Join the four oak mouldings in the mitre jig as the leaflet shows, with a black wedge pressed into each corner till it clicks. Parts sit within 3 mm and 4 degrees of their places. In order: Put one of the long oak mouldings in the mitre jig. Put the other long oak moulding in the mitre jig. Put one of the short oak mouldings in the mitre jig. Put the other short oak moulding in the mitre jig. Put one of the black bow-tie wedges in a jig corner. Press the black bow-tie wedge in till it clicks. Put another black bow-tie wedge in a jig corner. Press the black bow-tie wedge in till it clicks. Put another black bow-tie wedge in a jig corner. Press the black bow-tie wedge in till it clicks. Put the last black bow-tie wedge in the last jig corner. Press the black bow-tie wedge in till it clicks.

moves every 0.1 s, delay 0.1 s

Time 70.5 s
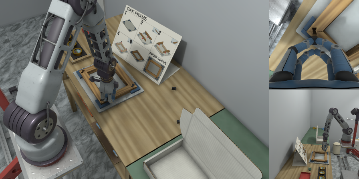C550 R470750446500600500523500597003t519492647i518511647m482506646r482495645e456597424

R487503503
R488503503
R492503502
R497503501
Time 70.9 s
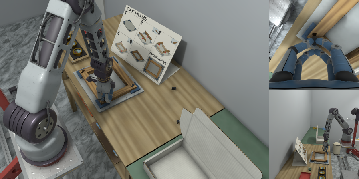C550 R465751447500600500523500597003t519492647i518511647m482506646r482495645e454597426

R500503501
R500503501
R500503500
R500503500
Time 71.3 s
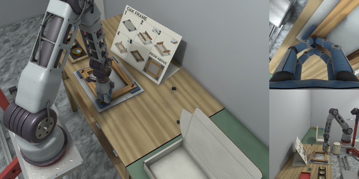C550 R465753447500600500523500597003t519492647i518511647m482506646r482495645e454598427

hold
hold
hold
Rt500506497i500490496m500493497r500507497
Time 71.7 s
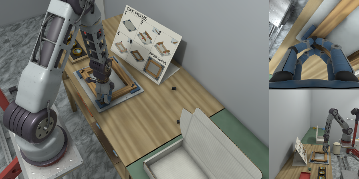C550 R465753447500600500523500597003t519492647i518511647m482506646r482495645e454599428

R500499500t500499500i500499500m500499500r500501500
Ri500501500m500501500r500499500
hold
Rt500500499i500501499m500501499r500499499
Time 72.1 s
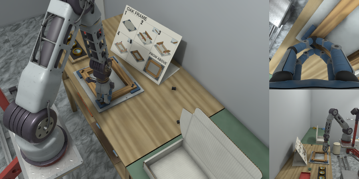C550 R465753447500600500523500597007t519490647i518513648m482508646r482493646e454599428

Rt500499500
R500499500t500495500i500504500m500504500r500496500
R500497500t500492500i500506500m500507501r500493501
R500493499t500495499i500504500r500493501
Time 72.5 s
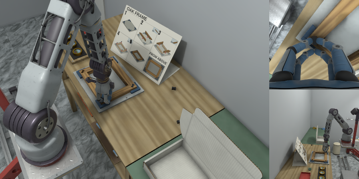C550 R465753447500600500523500597012t519487647i518515647m482510646r482491645e454598427

R500491498i500500499m500505501r500495501
R499492494
R497497490r500498500
R498502491
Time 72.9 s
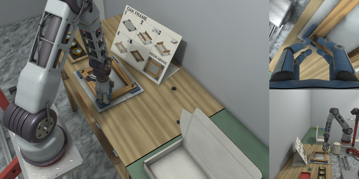C550 R465750445500600500523500597017t519484646i518517647m482515647r482485646e453596425

R499507495r500499500
R500510498
R499512499
R500513500
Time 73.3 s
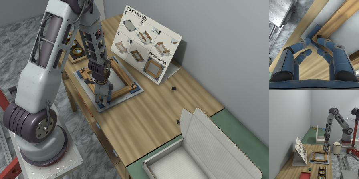C550 R464752443500600500523500597017t519484646i518517646m482516647r482484646e455598427

R500512499
R500511498i500502503
R499509497
Ri500504506
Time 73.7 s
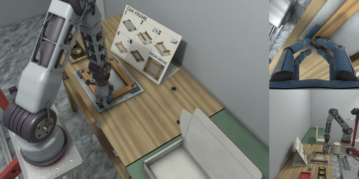C550 R464754444500600502523498597014t519484646i518513642m482516647r482484646e455599427

R499508497498499500500i500505507
Ri500506507
R499509496i500507507
Ri500508507
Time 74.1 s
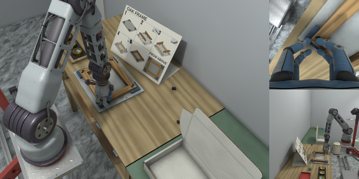C550 R464754444500600502522498597013t519484646i518512643m482516647r482484646e455599427

R499505496t500497500i500513507m500504499r500496500
R499498496i500515508m500504500
R506491496498499500500i500516507
R518484497499497500500i500514504
